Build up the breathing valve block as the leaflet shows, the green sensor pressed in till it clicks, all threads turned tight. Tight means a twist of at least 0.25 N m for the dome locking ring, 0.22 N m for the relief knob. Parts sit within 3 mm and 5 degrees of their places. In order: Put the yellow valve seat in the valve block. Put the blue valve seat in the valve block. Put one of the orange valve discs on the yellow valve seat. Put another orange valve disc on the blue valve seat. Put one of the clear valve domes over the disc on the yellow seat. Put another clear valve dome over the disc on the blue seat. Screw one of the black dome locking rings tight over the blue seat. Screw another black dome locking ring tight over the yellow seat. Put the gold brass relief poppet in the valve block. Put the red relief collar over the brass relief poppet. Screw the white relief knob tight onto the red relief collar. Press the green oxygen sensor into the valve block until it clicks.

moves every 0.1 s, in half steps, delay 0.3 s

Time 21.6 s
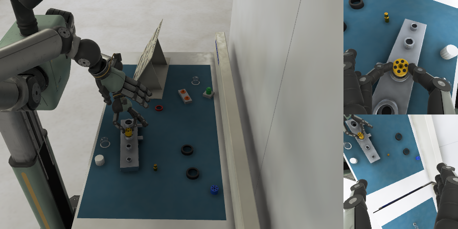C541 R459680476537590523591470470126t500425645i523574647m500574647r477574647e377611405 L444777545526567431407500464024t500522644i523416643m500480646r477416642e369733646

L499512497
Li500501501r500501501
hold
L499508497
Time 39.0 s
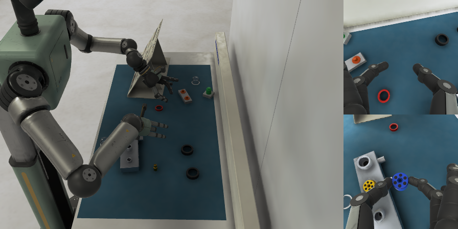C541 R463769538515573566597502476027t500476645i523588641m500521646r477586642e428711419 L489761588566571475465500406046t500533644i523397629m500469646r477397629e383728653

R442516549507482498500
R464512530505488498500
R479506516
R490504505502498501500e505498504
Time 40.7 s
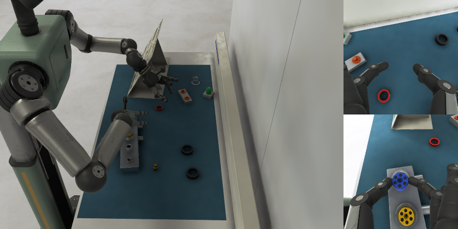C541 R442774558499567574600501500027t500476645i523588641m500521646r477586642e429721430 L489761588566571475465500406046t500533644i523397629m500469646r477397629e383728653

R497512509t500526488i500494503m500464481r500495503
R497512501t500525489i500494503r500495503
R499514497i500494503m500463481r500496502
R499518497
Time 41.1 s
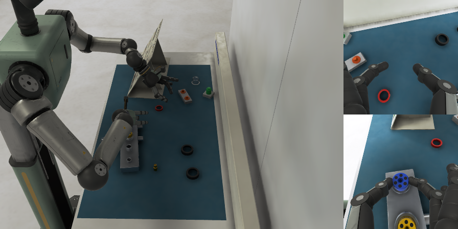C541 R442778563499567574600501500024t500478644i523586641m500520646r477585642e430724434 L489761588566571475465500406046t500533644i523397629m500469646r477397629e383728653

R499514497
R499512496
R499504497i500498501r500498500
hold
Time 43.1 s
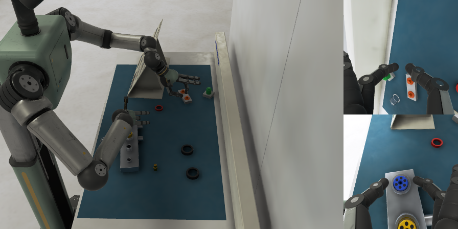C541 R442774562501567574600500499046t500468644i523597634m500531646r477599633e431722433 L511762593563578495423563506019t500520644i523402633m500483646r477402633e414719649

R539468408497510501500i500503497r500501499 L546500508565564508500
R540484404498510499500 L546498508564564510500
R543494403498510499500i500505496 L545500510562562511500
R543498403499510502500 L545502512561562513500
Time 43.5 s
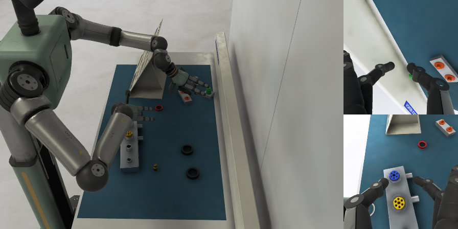C541 R448761550505568573600500493046t500468644i523595635m500531646r477602630e431713423 L521763596561579504435547559023t500521645i523404635m500481647r477404635e423714647

R545498403499510502500 L544504513563564514500
R545498403498510499500i500504497 L542506519562562518500
R545500403498510499500i500504496e460458456 L534508523561562520500
R545500403498510499500 L509510529560564521500
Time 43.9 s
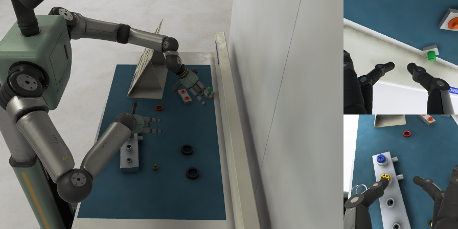C541 R458759529510569571599501485046t500468644i523597634m500531646r477602629e422705408 L531763598558580514471504595023t500522645i523404635m500481647r477404635e435707641

R544498405498510499500 L480514531560564523500
R542498405500512500500 L462514529561562526500
R542500407500512500500 L456512523558560529500
R545506403498510499500 L455512520557560531500
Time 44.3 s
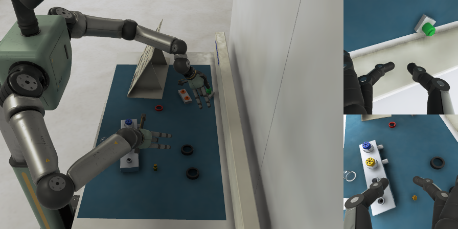C541 R468759507516570569597500478046t500468644i523601630m500531646r477602629e412696398 L538766603556579525518459589023t500522645i523404635m500481647r477404635e442700637

R546510406500510500500 L455514518558560533500
R542516413500510500500 L455516518558560535500
R536518422500510500500 L457516519555558536500
R524514445498508499500 L457518521554556538500
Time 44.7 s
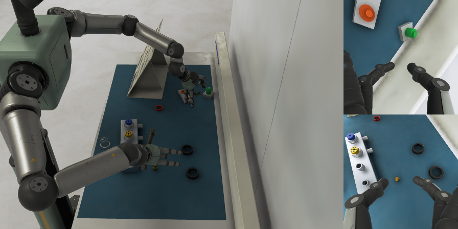C541 R478760486521571567595500470046t500468644i523602629m500531646r477602629e404690393 L530769609553577535563436545023t500522645i523404635m500481647r477404635e443695639

R514508467 L457518521556556541500
R507504487 L459516519552552540500
L463514514545546535500e520484480
R497498501 L468514512535538532500e526470475
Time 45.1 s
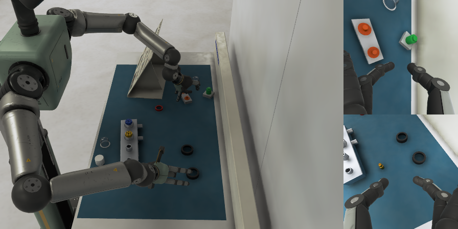C541 R486764469526571566593500463046t500468644i523602629m500531646r477602629e402689391 L520773613550574544586451486023t500522645i523404635m500481647r477404635e444693638

L476510513529530525500e526466473
Re506494500 L484506509519518517500e521474478
L490502505511510510500e512488485
L493500502e507492492
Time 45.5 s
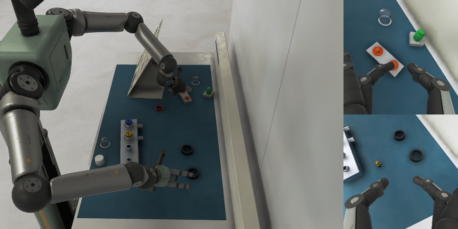C541 R487764467526571566593500463046t500468644i523602629m500531646r477602629e402689391 L513777616548571552582486444023t500522645i523404635m500481647r477404635e448689635

Le504496495
L497498501500500500500
hold
hold
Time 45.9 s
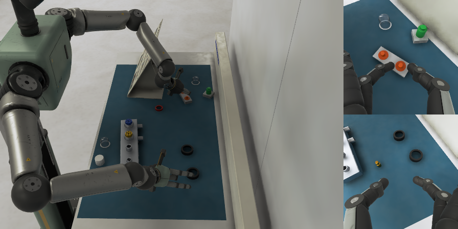C541 R487764467526571566593500463046t500468644i523602629m500531646r477602629e402688391 L511778617547569555576500435023t500522645i523404635m500481647r477404635e451685631

hold
R499498504 L499500502
R498498506 L499500504
hold
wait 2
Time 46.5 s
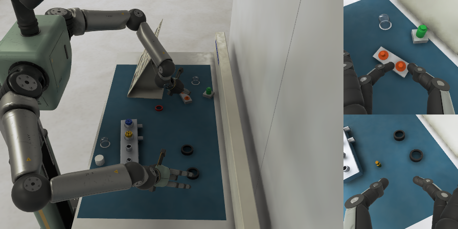C541 R487764468526571565593500463046t500468644i523602629m500531646r477602629e402688391 L511778617547569555576500435023t500522645i523404635m500481647r477404635e451685631

L501510504
L506520508
L507532511
L505536510
L502534507
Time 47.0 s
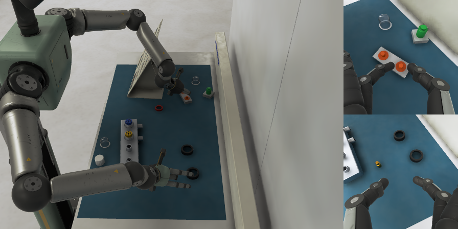C541 R487764468526571565593500463046t500468644i523602629m500531646r477602629e402688391 L511779618547569555576500435023t500522645i523404635m500481647r477404635e451685631

L499526502
L498512499
hold
L497498501
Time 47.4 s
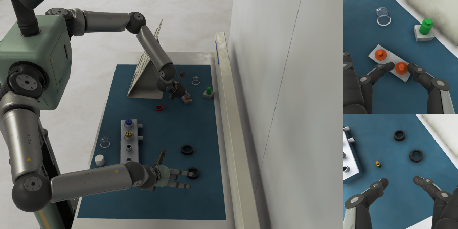C541 R487764468526571565593500463046t500468644i523602629m500531646r477602629e402688391 L512786620547569555576500435023t500522645i523404635m500481647r477404635e451689630

hold
L497500501
L499504502
L499508502
hold
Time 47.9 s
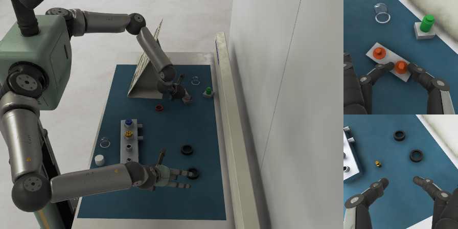C541 R487764468526571565593500463046t500468644i523602629m500531646r477602629e402688391 L513788620547569555576500435023t500522645i523404635m500481647r477404635e451690630

hold
L499498502
hold
Lt500498500i500493494m500502500r500493494
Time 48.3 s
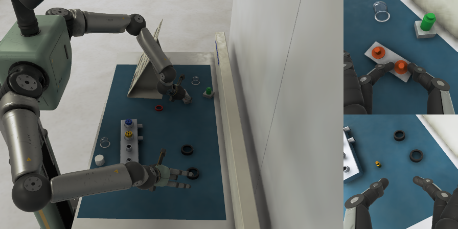C541 R487764468526571565593500463046t500468644i523602629m500531646r477602629e402688391 L513789620547569555576500435023t500522645i523404635m500481647r477404635e451690630

Lt500495500m500505500
Lt500495500
Lt500495500m500505500
Lt500495500m500505500
Lt500495500m500505500
Lt500498499m500503499
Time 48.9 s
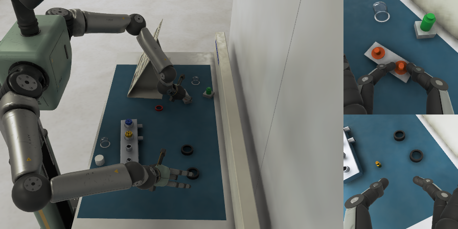C541 R487764468526571565593500463046t500468644i523602629m500531646r477602629e402688391 L513789620547569555576500435017t500518645i523400631m500484647r477400631e451690630

Lt500498499i500501500m500504498r500501500
L497498501i500502502r500502502
L497488501t500496499i500503502m500506498r500503502
L497474501i500501501m500505499r500501501
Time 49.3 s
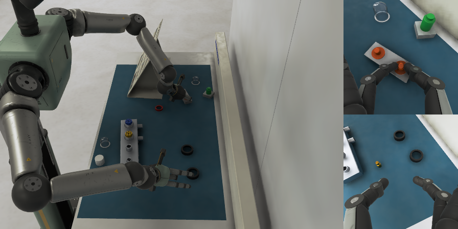C541 R487764468526571565593500463046t500468644i523602629m500531646r477602629e402688391 L513789620547569555576500435009t500515645i523399631m500487647r477399631e451690630

L497460501498498499500r500501501
L496450499494494498500i500499499
L497446497480484491500
L496448494466472482500
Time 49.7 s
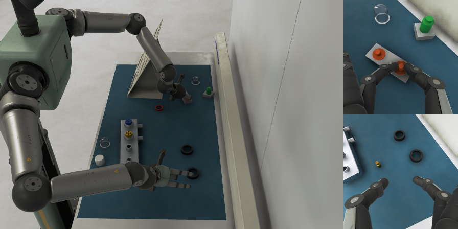C541 R487764468526571565593500463046t500468644i523602629m500531646r477602629e402688391 L513787620547569555576500435008t500514645i523404635m500488646r477404635e451689630

L492442487455458478500i500502501m500505498e482468538
L487436476445448476500i500503502e487448531
L484440462440442477500i500504503e493432525
L478452448440438479500e497442516
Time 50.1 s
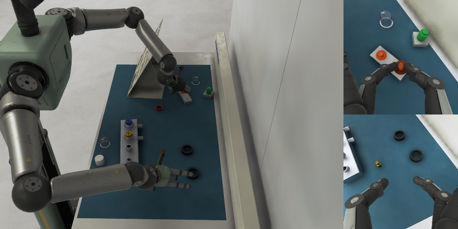C541 R487764468526571566593500463046t500468644i523602629m500531646r477602629e402688391 L513776619546573550582486445008t500514645i523404635m500488647r477404635e448684637

L473470437440436483500e497464509
L470486434441434487500e494490511
L466494433442432490500t500496498i500501501m500506497r500501500e492506512
L461498435441430494500t500495498i500502501m500507497r500501501e485516518
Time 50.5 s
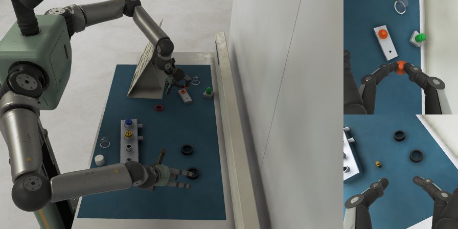C541 R487764468526571565593500463046t500468644i523602629m500531646r477602629e402688391 L509764610542584533590457496008t500514645i523407637m500488647r477404635e446671643

L456500440442430496500i500501501r500502501e480520520
L448500443444430501500r500504503e477522522
L447496447447430507500i500501500r500502501e475518527
L441500451445428510500i500498498e469522527
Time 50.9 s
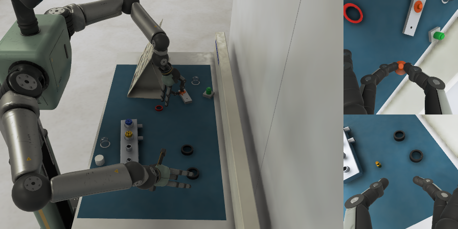C541 R487765468526571565593500463046t500468644i523602629m500531646r477602629e402688391 L501763593536593511568466564008t500514645i523410639m500488646r477405635e442673647

L440500455448428515500i500498499r500496497e465524532
L436500458449428518500i500502501e461526533
L433500461450430522500
L432500465450430527500i500502501
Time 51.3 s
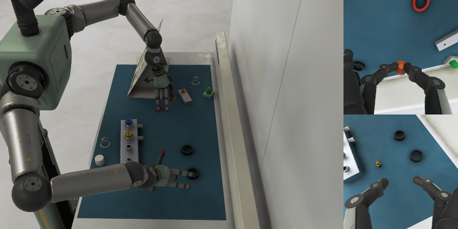C541 R487764468526571565593500463046t500468644i523602629m500531646r477602629e402688391 L491763582531595493531497595008t500514645i523410639m500488646r477411640e437676652

L432502465453430532500i500502501
L430504464454430535500
L430508464454432539500
L430510464456434542500
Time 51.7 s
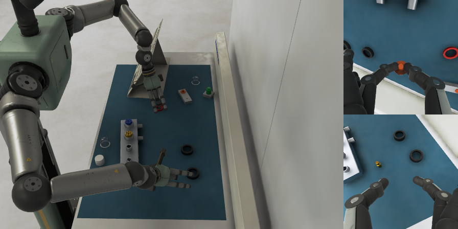C541 R487764468526571565593500463046t500468644i523602629m500531646r477602629e402688391 L476763573525593472476534591008t500514645i523411640m500488646r477410639e428681659

L432512465458436547500
L431516467459438549500
L437518469463444551500e466510513
L442518471466450547500
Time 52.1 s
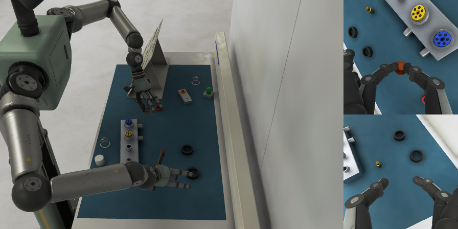C541 R487764468526571565593500463046t500468644i523602629m500531646r477602629e402688391 L462764565519586452427545551008t500514645i523413640m500488646r477409639e417685665

L456516476473460539500m500505498
L462516482480470533500m500506498
L474510489486482522500m500505498
L483506494491488514500t500496499i500499499r500496497
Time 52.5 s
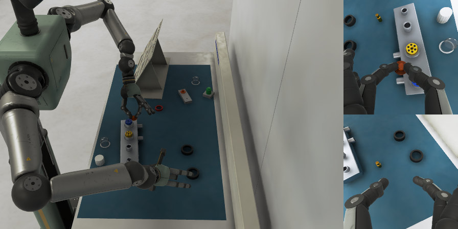C541 R487764468526571565593500463046t500468644i523602629m500531646r477602629e402688392 L447768557512575434401516500008t500514645i523413640m500488646r477409639e408689668

L491502497i500498499r500495496
Li500497498
hold
hold
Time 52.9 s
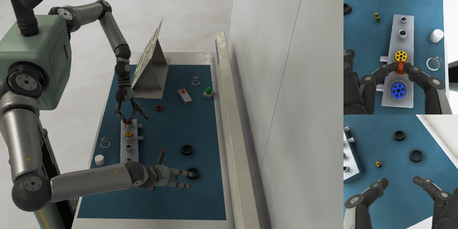C541 R487764468526571565593500463046t500468644i523602629m500531646r477602629e403688392 L443770554510570429401501486008t500514645i523413640m500488646r477409639e406690668

L500502487
L502506475
L505508468
L506508466
L504506472
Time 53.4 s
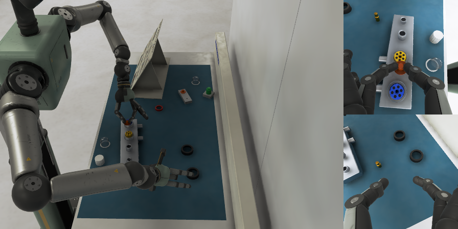C541 R487764468526571565593500463046t500468644i523602629m500531646r477602629e403688392 L442771553510570429401500486008t500514645i523410638m500488646r477409638e407691668

L500506481
L499506491
L496508499
L497514501
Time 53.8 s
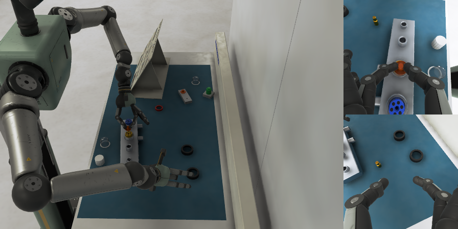C541 R487764468526571565593500463046t500468644i523602629m500531646r477602629e403688392 L444772546510570429401500486008t500514645i523410638m500488646r477409638e412696664

L499518502
L499514502
L497508501
hold
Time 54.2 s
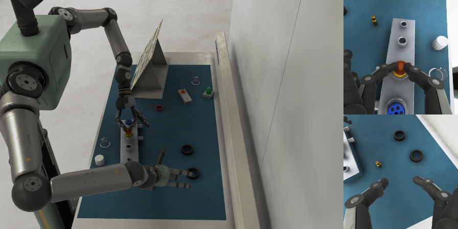C541 R487764468526571565593500463046t500468644i523602629m500531646r477602629e402688391 L444775545510570429401500486008t500514645i523410638m500488646r477409638e413698663

hold
hold
Lt500498499m500502499r500498498
Lt500501500m500501500r500499500
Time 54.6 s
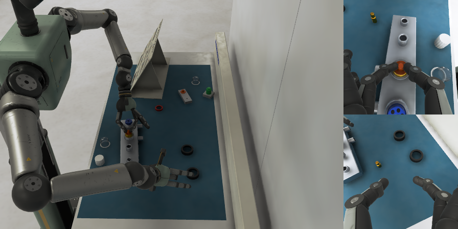C541 R487764468526571565593500463046t500468644i523602629m500531646r477602629e402688391 L444777545510570429401500486008t500514645i523410638m500488646r477409638e413699662

Lm500499500
Lt500501500r500499499
L497498501t500501500m500499500
L497496501t500502500m500499500
L498486499t500505500i500499500m500495500r500499499
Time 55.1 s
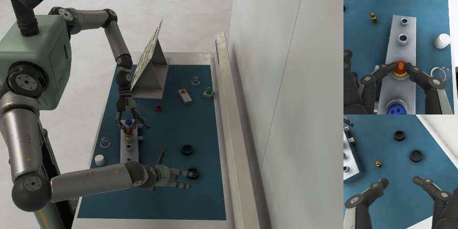C541 R487764468526571565593500463046t500468644i523602629m500531646r477602629e402688391 L444777545510570429401500486010t500515645i523410638m500487647r477409638e413699662

L501472503t500506500i500494496m500494500r500494496
L516458516504500499500i500491494r500491494
L535450532508502501500i500491493r500492493e511458512
L557456548513502500500r500495495e519454507
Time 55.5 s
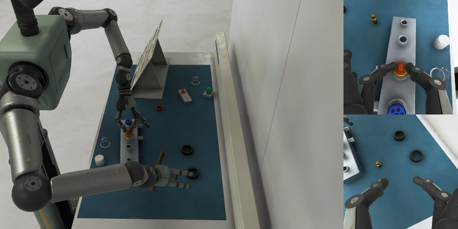C541 R487764468526571565593500463046t500468644i523602629m500531646r477602629e402688391 L444775545510570429401500486016t500518645i523409638m500484647r477408638e413698663

L572470561517502500500i500496497r500496496
L578482568519504500500r500497498
L580488569521504501500i500499499
L578492568521504501500i500499499r500496496
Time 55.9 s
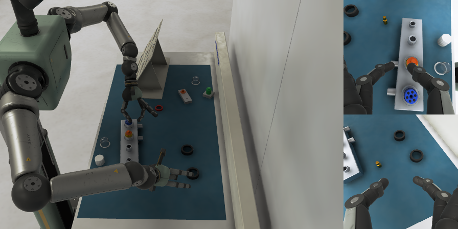C541 R487764468526571565593500463046t500468644i523602629m500531646r477602629e402688391 L454766553510575434401501487023t500522645i523399631m500480647r477402633e414690665

L578496568521504501500
L576498567521504501500
L575498571521504501500
L572498572522504499500e540480476
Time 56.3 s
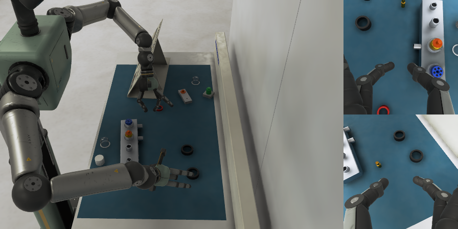C541 R487764468526571565593500463046t500468644i523602629m500531646r477602629e402688391 L471764568507584446401502490024t500522645i523399631m500480647r477399631e419685663

L569500575522502499500e541480474
L563500580521502501500i500498498e537484475
L557502584521504501500e539484474
L551502588521504501500
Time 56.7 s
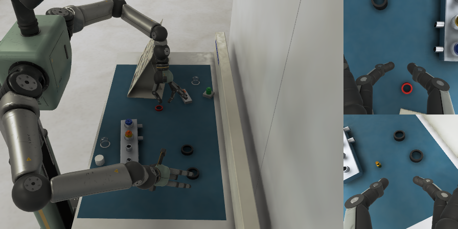C541 R487764468526571565593500463046t500468644i523602629m500531646r477602629e402688391 L488764584506591459400503493024t500522645i523399631m500480647r477398629e427682659

L541504593521504501500
L529508597521504501500
L522512599521504501500
L518522598521504501500
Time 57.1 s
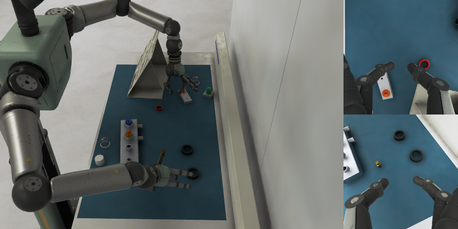C541 R487764468526571565593500463046t500468644i523602629m500531646r477602629e402688391 L500765603503596473400502496024t500522645i523399631m500480647r477398629e433678655

L517530595521504501500
L516538582521504501500
L513542570518504502500e528508470
L508534549513502500500
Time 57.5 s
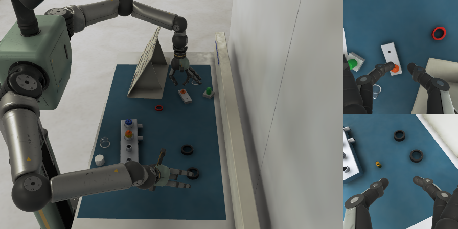C541 R487764468526571565593500463046t500468644i523602629m500531646r477602629e402688391 L506769625502599488400502500024t500522645i523399631m500480647r477398629e437677652

L505520529509502499500
L500510513i500497497
hold
hold
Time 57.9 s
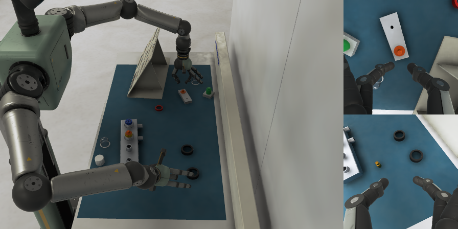C541 R488764468526571565593500463046t500468644i523602629m500531646r477602629e402688391 L509778639500600499400500502024t500522645i523399631m500480647r477398629e441678648

hold
L498508493
L501520485
L501530479
L501534479
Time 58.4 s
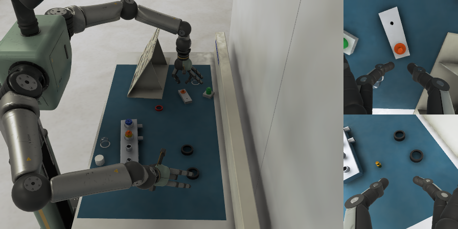C541 R487764468526571565593500463046t500468644i523602629m500531646r477602629e402688391 L509778640500600500400500502024t500522645i523399631m500480647r477398629e441679647

L499532485
L498526495
L498514499
hold
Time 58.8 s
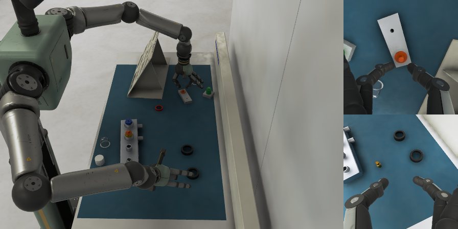C541 R487764468526571565593500463046t500468644i523602629m500531646r477602629e402688391 L510785636500600500400500503024t500522645i523399631m500480647r477398629e443682644

hold
hold
Lt500495500i500498498m500504500
Lt500494500m500506500
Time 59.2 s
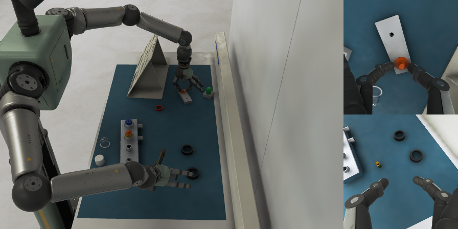C541 R487764468526571565593500463046t500468644i523602629m500531646r477602629e402688391 L510788635500600500400500502024t500522645i523399631m500480647r477398629e444685643

Lt500494500
Lt500494500m500506500
Lm500503500
Lt500496499i500499499m500506498r500502502
Lt500496498i500502501m500507497r500504504
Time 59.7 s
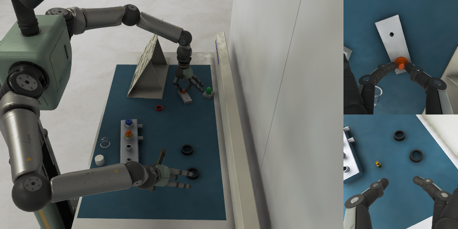C541 R487764468526571565593500463046t500468644i523602629m500531646r477602629e402688391 L510788635500600500400500502013t500516645i523400632m500486647r477398629e444684643

Lt500494498i500503503m500508497r500506505
L496492499i500503502r500506505
L496482499i500501501r500506505
L497466501i500502501r500507505
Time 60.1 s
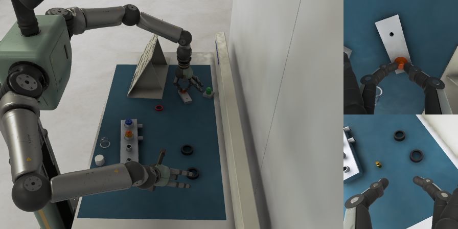C541 R487764468526571565593500463046t500468644i523602629m500531646r477602629e402688391 L510788635500600500400500502008t500514645i523403634m500488646r477400631e444684643

L496450499i500503502r500504503
L487432489500504500500
L474418478500512500500i500504503r500501501e489448526
L459420460500516500500e486436527
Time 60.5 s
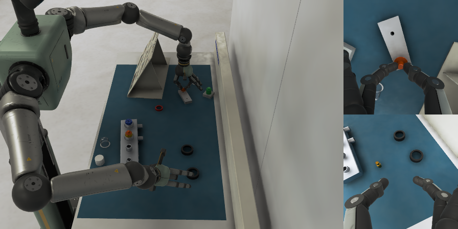C541 R487764468526571565593500463046t500468644i523602629m500531646r477602629e402688391 L510783635500600500400500502008t500513645i523406636m500488647r477408638e443683644

Re506500502 L442440443500516500500r500500499e482438521
L427462430499516502500i500501500r500498498e481452517
L420482425499516502500
L420496425499516502500
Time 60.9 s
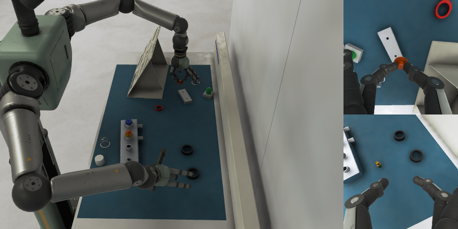C541 R487764468526571565593500463046t500468644i523602629m500531646r477602629e402688391 L504768629501600500401501511007t500513645i523410639m500488647r477409638e439672650

L421500423499518502500i500502501
L421500423499518502500
L422498421500518500500e510498491
L420498421500516500500e517494487
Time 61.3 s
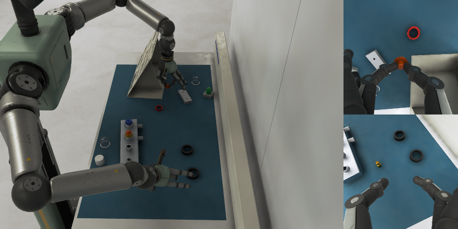C541 R487764468526571565593500463046t500468644i523602629m500531646r477602629e402688391 L487764612500600500403500523007t500513645i523411639m500488647r477411640e434666655

Re501504503 L420498421499516502500e526486475
L423502424499516502500e533490467
L420508425500518500500e537502462
L426512427500516500500e541512455
